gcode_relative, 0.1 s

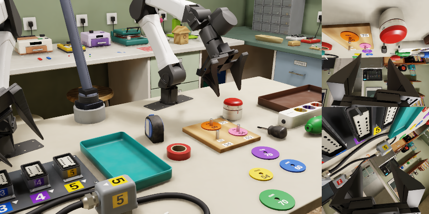R 291 -326 110, 79 31 -54, -5 90 43, 75. L 319 300 106, 67 -13 -73, 36 92 16, 72. Camera 934 -550 422, -69 64 -34, 68 73 0

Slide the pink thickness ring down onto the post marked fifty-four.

T2 G91 G1 X13.1 Y-7.8 Z0.5 A0.7 B5.8 C1.7 S72.0
